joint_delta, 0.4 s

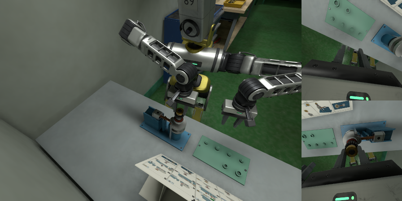R joints 133 6 -115 92 -46 75 74, 387 22 249, 0 0 -100, -7 -100 0, 34. L joints 125 62 -110 123 -70 91 61, 350 240 212, 0 0 -100, 5 -100 0, 39. Torso joints 348. Base. Camera 786 74 764, -60 -29 -75, -38 92 -5

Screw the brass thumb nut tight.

R579456404501610439944490 L500500500500501501500500 B500500500
